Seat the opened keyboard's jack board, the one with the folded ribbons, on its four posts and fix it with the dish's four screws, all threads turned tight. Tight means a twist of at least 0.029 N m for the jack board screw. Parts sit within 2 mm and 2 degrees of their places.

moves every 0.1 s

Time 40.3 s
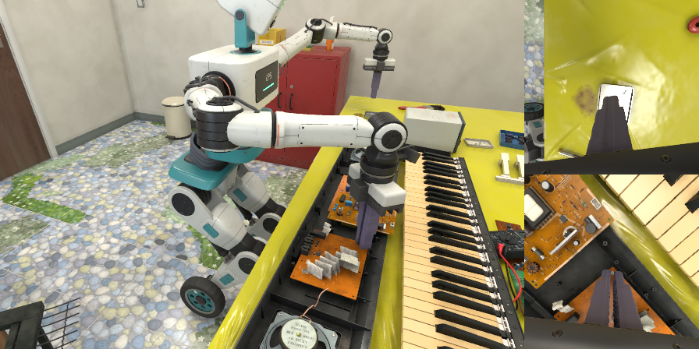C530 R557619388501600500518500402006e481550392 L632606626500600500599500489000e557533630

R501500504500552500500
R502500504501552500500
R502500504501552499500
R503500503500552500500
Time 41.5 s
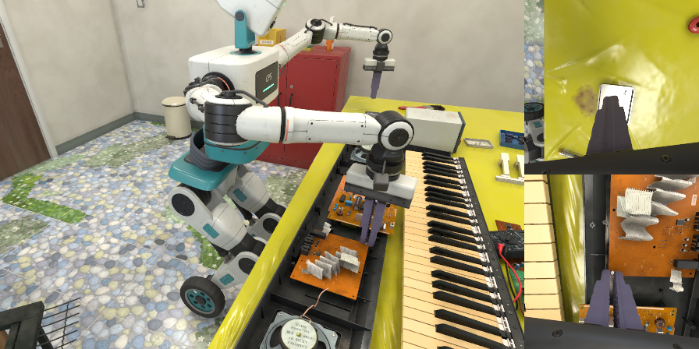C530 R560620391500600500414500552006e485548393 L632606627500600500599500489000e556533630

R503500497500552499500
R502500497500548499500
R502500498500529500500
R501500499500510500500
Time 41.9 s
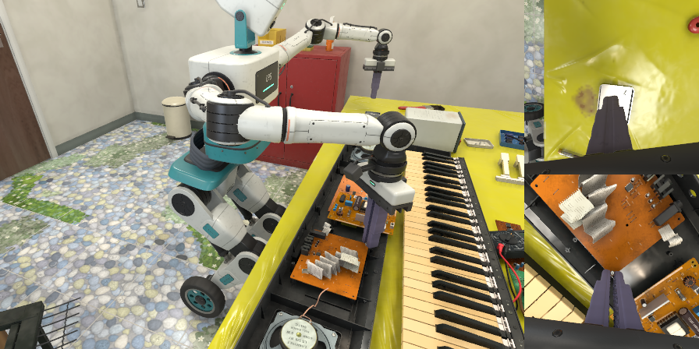C530 R561620389500600500472500596006e486548394 L632606627500600500599500489000e557533630

hold
hold
R501500500500499500504
hold
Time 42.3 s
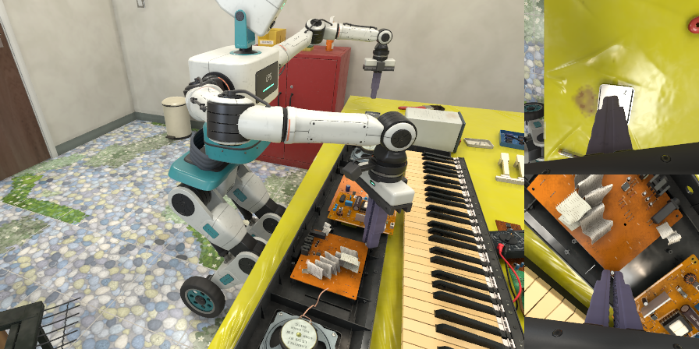C530 R561620389500600500474500597006e486548394 L632606627500600500599500489000e557533630

R500499500500497500500
R498499500500486499500
R495500500500473500500e494499498
R495501499500468500500e496497499
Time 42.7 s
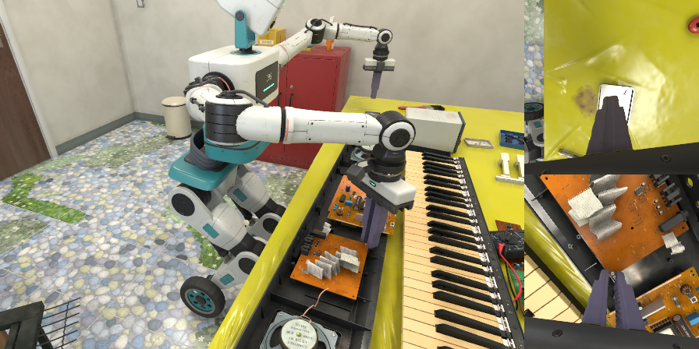C530 R561619389501600500460500592010e485548393 L632606627500600500599500489000e557533630

R496501498499466500500e497499499
R497500499499460500500
R499500500500453500500
R500500499500449500500
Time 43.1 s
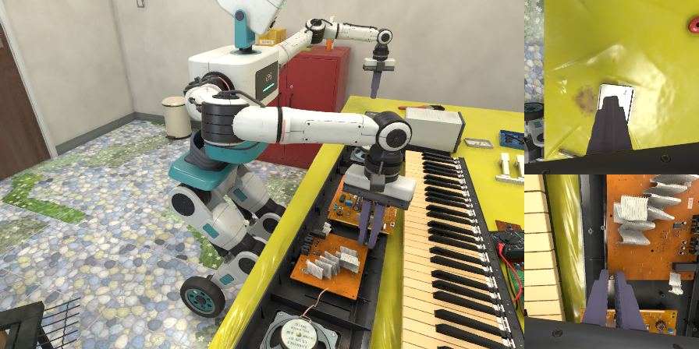C530 R559619389501600500416501554010e484548393 L632606627500600500599500489000e557533630

R500500499500448500500
R500500500500448500500
R500501500499448500500
R500500500499448500500e500499500
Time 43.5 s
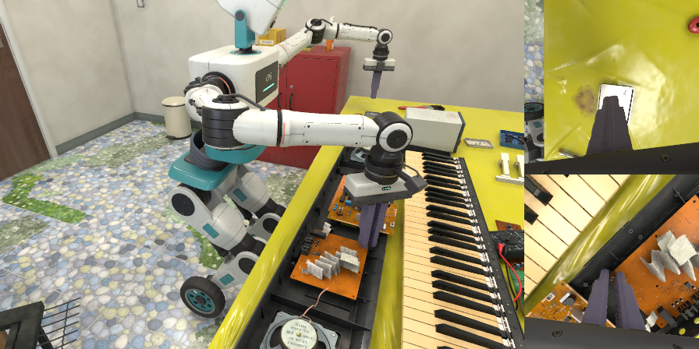C530 R559619389501600500405500469010e484550393 L632606627500600500599500489000e557533630

R500500500500447500500
R500500500500447500500
R500501500500448500500
R500500500500448500500
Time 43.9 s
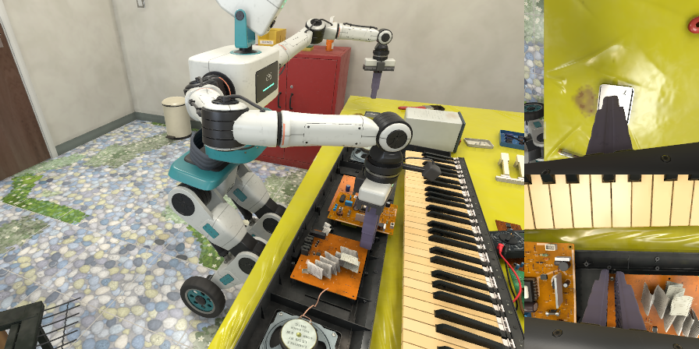C530 R559620389500600500457500410010e484550393 L632606627500600500599500489000e557533630

R500500500499448500500e500499500
R499500500499448500500
R500500500500448500500
R500500500500448500500
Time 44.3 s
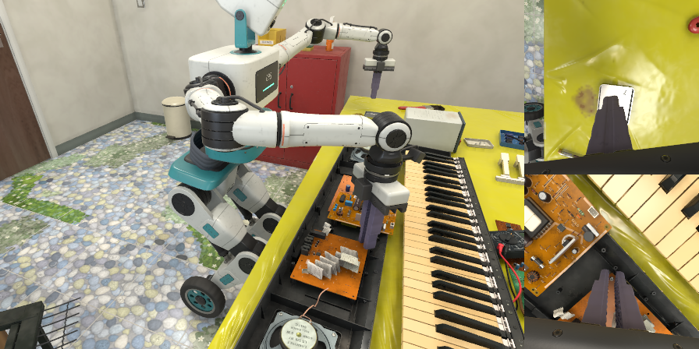C530 R559620389501600500534499406010e484551393 L632606627500600500599500489000e557533630

R500500500500448500500
R500500500500448501500
R500501500500448501500e501498501
R500500500500447500500
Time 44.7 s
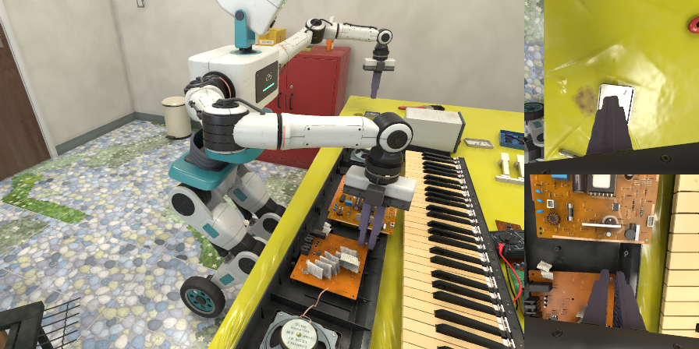C530 R559620389500600500591500459010e484551393 L632606627500600500599500489000e557533630

R500499500500447500500
R500500500499448500500
R500501500499452500500
R500501500500470500500
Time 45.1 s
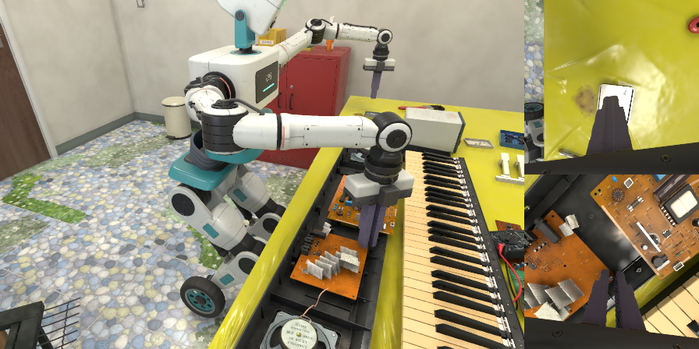C530 R559620389500600499594500535010e484552392 L632606627500600500599500489000e557533630

hold
R500500500500499500500
hold
R500499500500500500496
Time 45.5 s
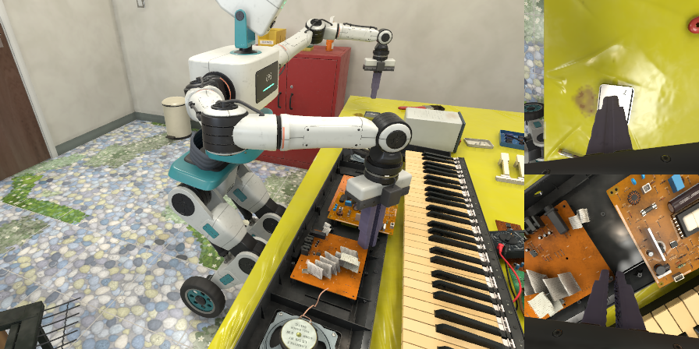C530 R559620389500600500590500544010e484552392 L632606627500600500599500489000e557533630

hold
hold
hold
hold
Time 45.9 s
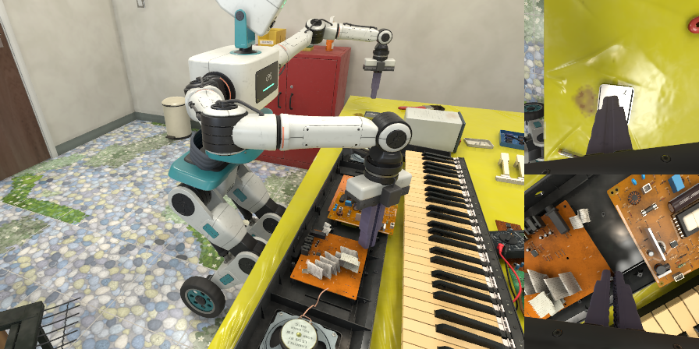C530 R559620389501600500590500543006e483552392 L632606627500600500599500489000e557533630

hold
R501500500500504500500
R500500500500522500500
R500500500500541500500e499497500
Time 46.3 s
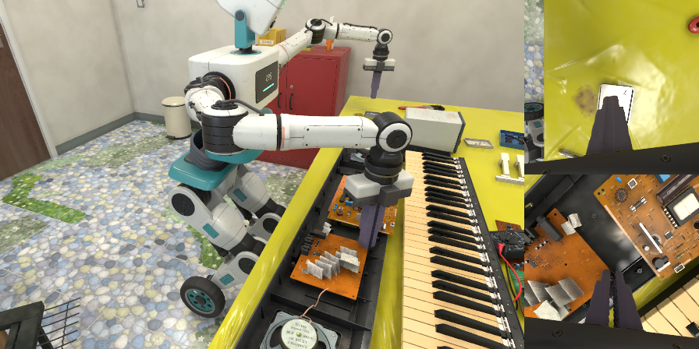C530 R559620389500600500595500530006e484552392 L632606627500600500599500489000e557533630

R500500500500550500500
R500500500500552500500
R500500500500552499500
R500500500500552499500e499497500
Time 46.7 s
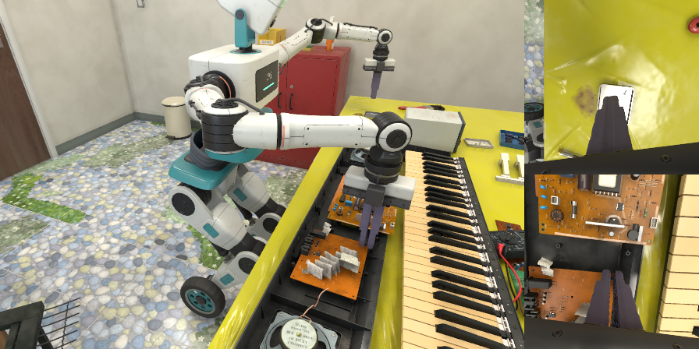C530 R559620389500600499584499446006e484551392 L632606627500600500599500489000e557533630

R500500500501552500500
R500500500501552500500
R500500500500552500500
R501500500500552500500
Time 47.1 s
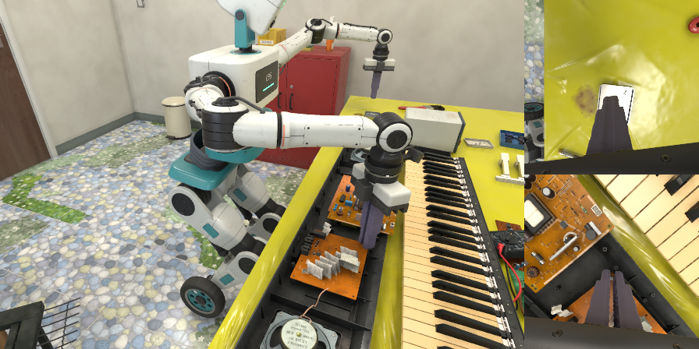C530 R559620389500600500520500402006e484551393 L632606627500600500599500489000e557533630

R501500500500552500500e500496501
R500500500500552499500
R500500500500552499500
R500500500500552500500
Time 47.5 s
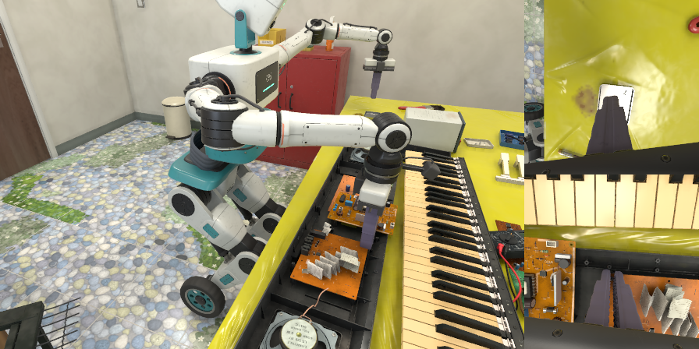C530 R559620389501600500452500412006e483550393 L632606627500600500599500489000e557533630

R500500500500551500500
R500500500500551500500
R500500500500552500500e502495501
R500501500500552500500
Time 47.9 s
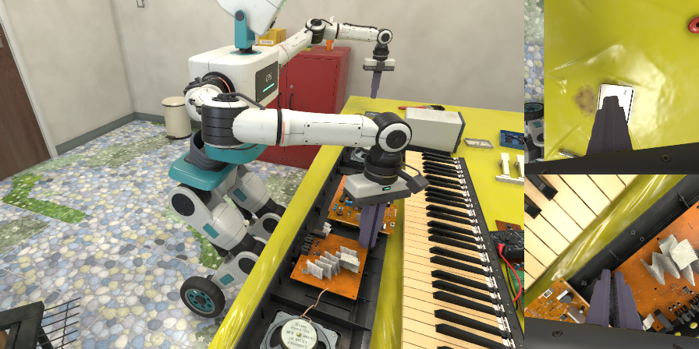C530 R559620389500600499402500482006e484549393 L632606627500600500599500489000e557533630

R500501500500552500500
R500500500501552500500
R500501500501552500500
R500501500500552500500
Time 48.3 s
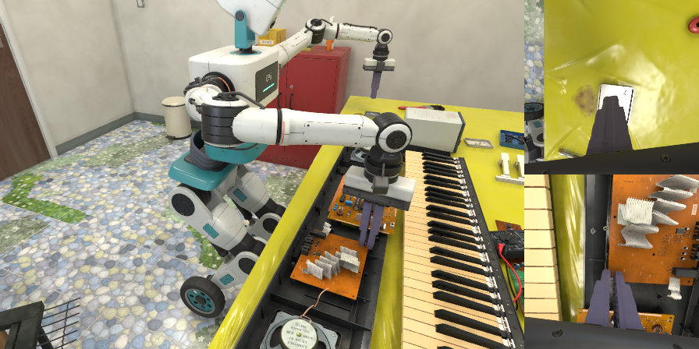C530 R559620389500600500418500558006e484549393 L632606627500600500599500489000e557533630

R500501500500552500500
R500501500500548500500e502495501
R500500500500530500500
hold
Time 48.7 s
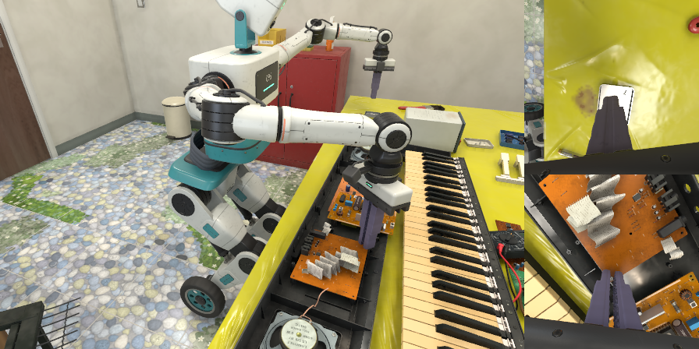C530 R559620389500600499462501592006e484547393 L632606627500600500599500489000e557533630

hold
hold
R501500500500500500505 L499504496500503500515
L498509491500506500500
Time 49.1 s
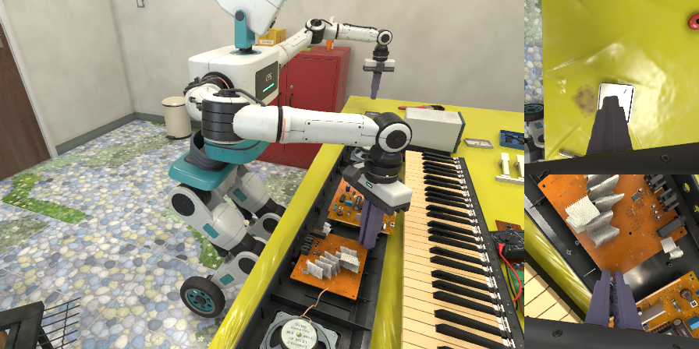C530 R559620389500600500462500592006e484547393 L631607625500600500599500486000e556533630

L495516485500509500500
L493522480500512500500
L493524479500513500500
L493523479500513500500
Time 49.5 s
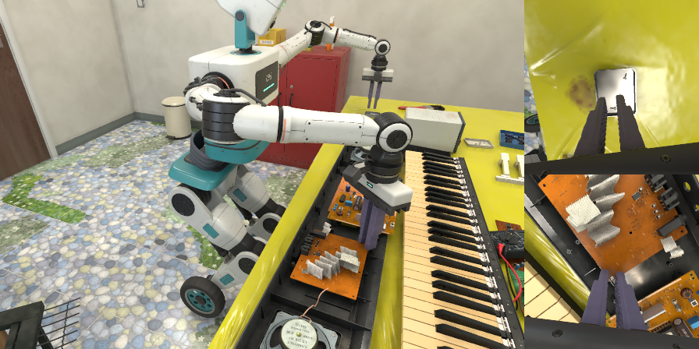C530 R559620389500600500462501592011e484547393 L629616617500600501595500469015e556535631

L494517483500511500500
L496511489499507500500
L498506495499503500500
L500502498
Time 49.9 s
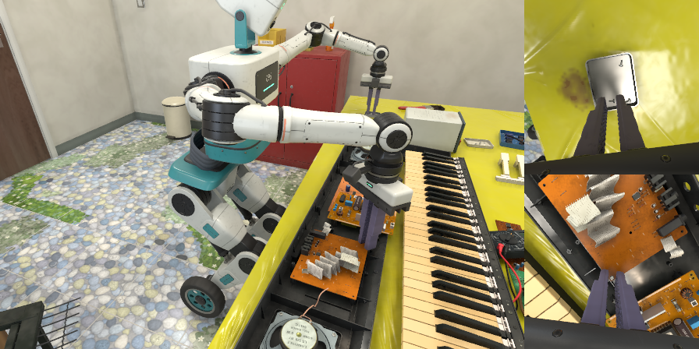C530 R559620389500600499462501592011e484547393 L627621613500600500592500460015e556536631

hold
hold
L500502501
L500505501
L500507501
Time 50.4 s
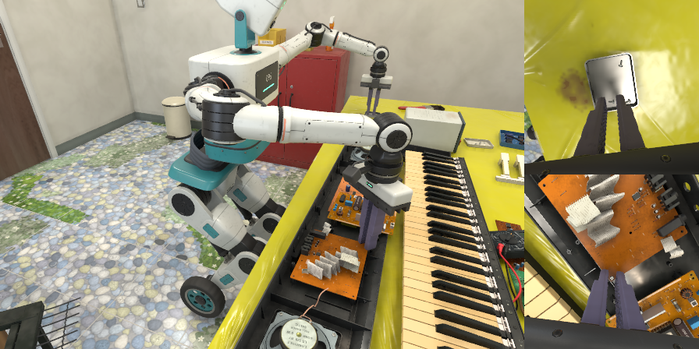C530 R559620389500600500462501592011e484547393 L627622613500600500592500460015e556536631

L499508500
L500508500
L500507500
L500505500
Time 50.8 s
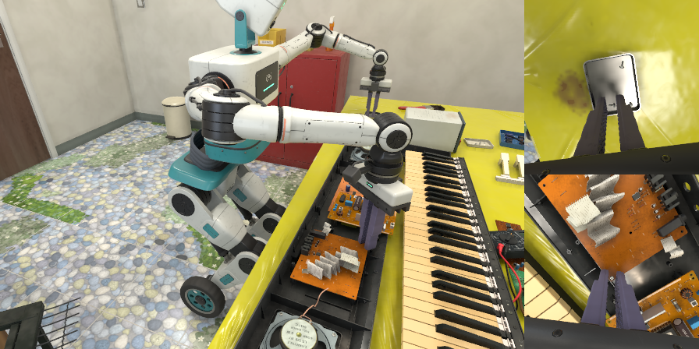C530 R559620389500600500462501592011e484547393 L627625613500600500592500460015e557537631

L500503500
hold
hold
L500501500500500500494
L500500500
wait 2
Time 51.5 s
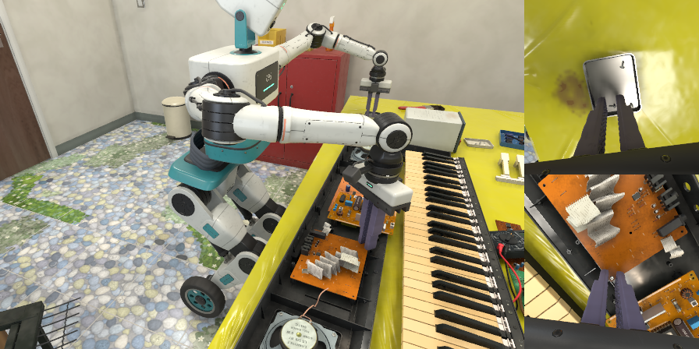C530 R559620389500600500462501592011e484547393 L627626613500600500592500460010e557538631

hold
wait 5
L500498500
L500495500
L500493500500502500500
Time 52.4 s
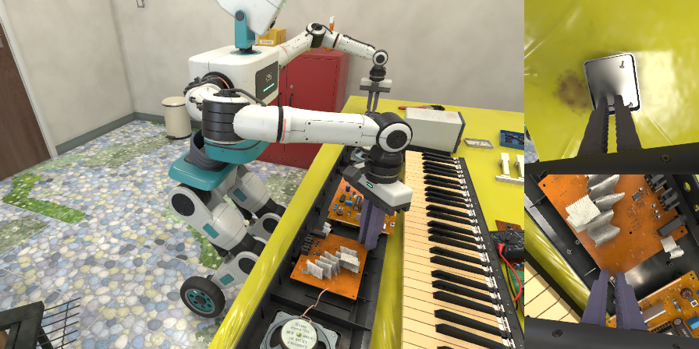C530 R559620389500600500462501592011e484547393 L627625613500600500592500460010e557537631

L501493501500506500500
L505495503500520500500
L508498505500534501500
L507502505500533501500
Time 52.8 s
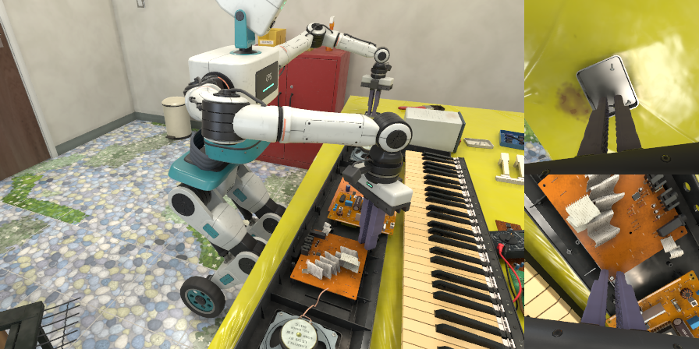C530 R559620389500600500462501592011e484547393 L629622614500600500576500435010e558538630

L505504503500524500500
L503505501500513499500
L501506500
L500505500
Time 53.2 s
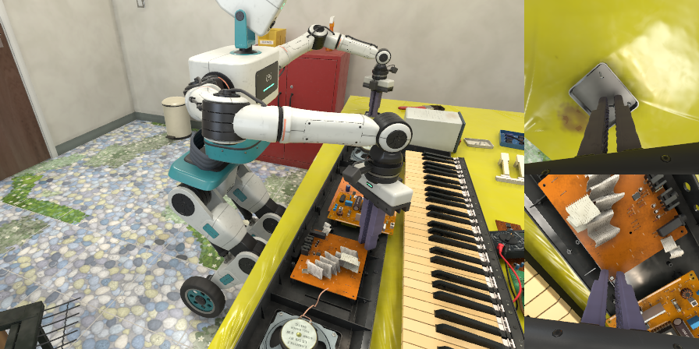C530 R559620389500600500462501592011e484547393 L630624615500600500559500420010e559539630

L500503500
L500502500
hold
hold
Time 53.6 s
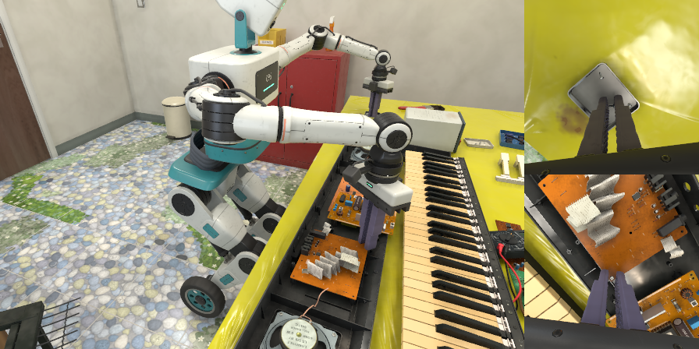C530 R559620389500600500462501592011e484547393 L630626615500600500560500420010e559539630

hold
L500499500500500500504
hold
L500500500
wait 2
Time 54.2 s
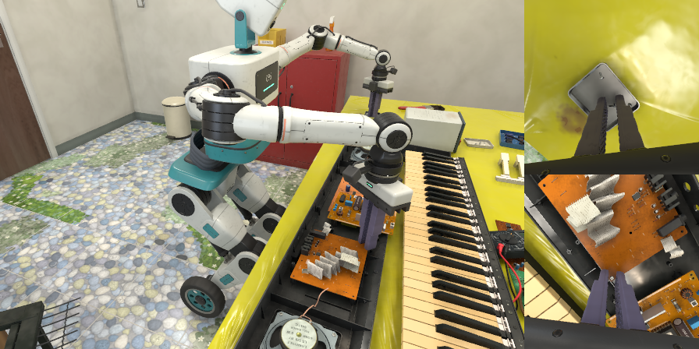C530 R559620389500600500462501592011e484547393 L630625615500600500560500420014e559539630

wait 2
L500498500
L500496500
L500493500500497500500
L500491501500491500500
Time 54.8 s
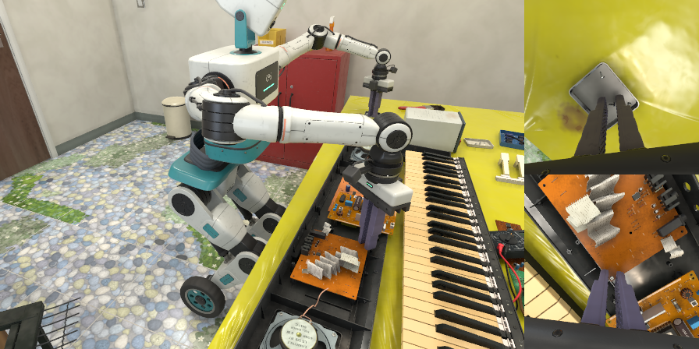C530 R559620389500600500462501592011e484547393 L630624615500600500560500420014e559539630

L499493501500479500500
L498496501500467500500
L498498502500459500500
L498498502500456500500
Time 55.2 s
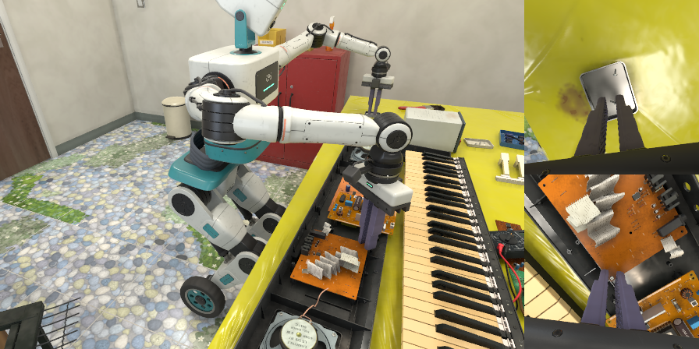C530 R559620389500600500462501592011e484547393 L630622616500600500590500456014e558537630

L497499502500455501500
L497499502500455500500
L498499503501455500500
L498498502500458500500
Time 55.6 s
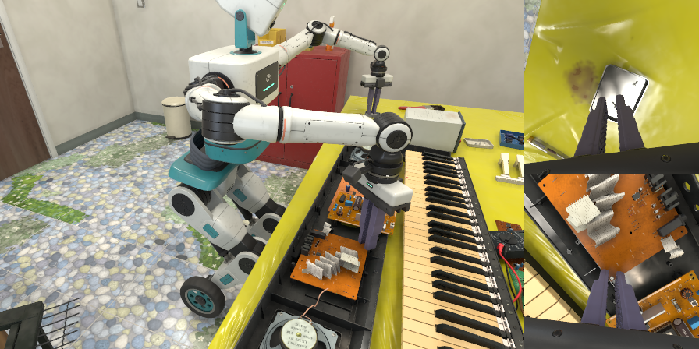C530 R559620389500600500462501592011e484547393 L628621617500600500597500523014e557535630

L498499501500468500500
L498500501500479500500
L500500500500489500500
L500500500
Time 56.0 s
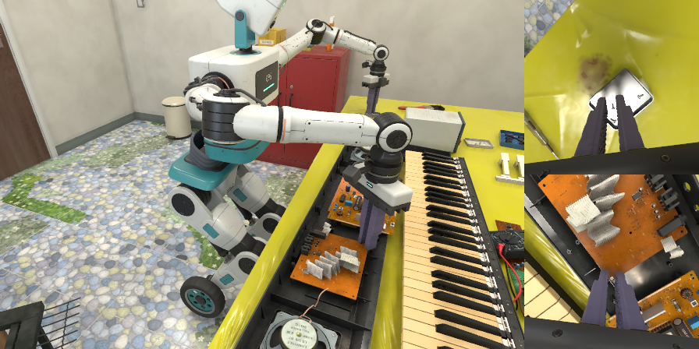C530 R559620389500600500462501592011e484547393 L628621617500600500584500555014e557534630

hold
hold
L500500500500501500486
hold
L500500500500500500500
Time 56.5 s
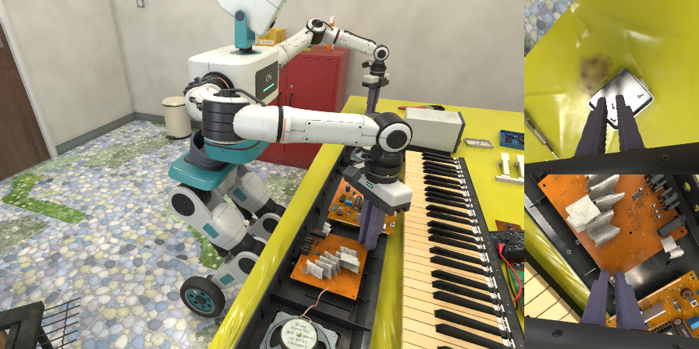C530 R559620389500600500462501592011e484547393 L628621617500600500583500555014e557534630

hold
hold
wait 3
L500500500500500500510
L500500500500500500509
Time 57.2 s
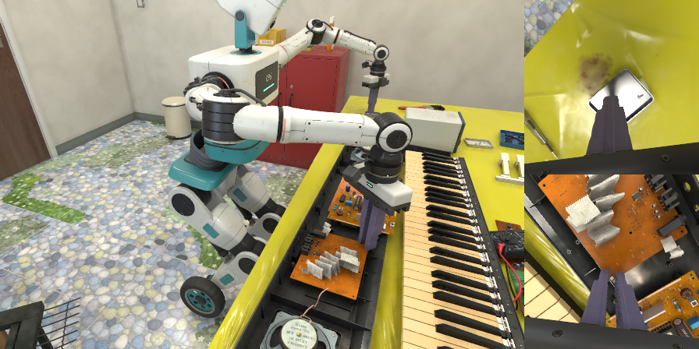C530 R559620389500600500462501592011e484547393 L628621617500600500583500556000e557534630

hold
hold
hold
hold
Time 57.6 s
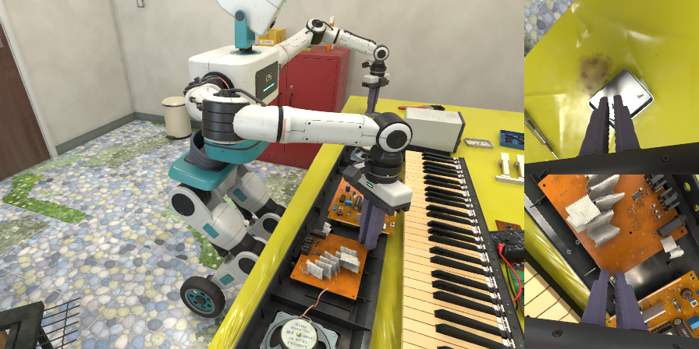C530 R559620389500600500462501592011e484547393 L628621617500600500583500556008e557534630

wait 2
L500502500500498500500
L500504500500497500500
L500506500500497500500
L500508500
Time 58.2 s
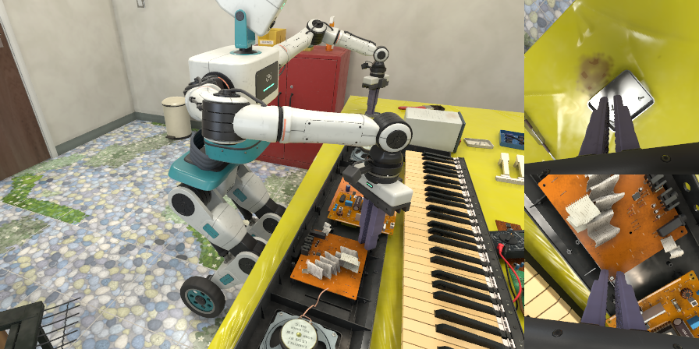C530 R559620389500600500462501592011e484547393 L628622617500600500581500559008e557534629

L500508500500499500500
L500507500
L500505499
L500503499
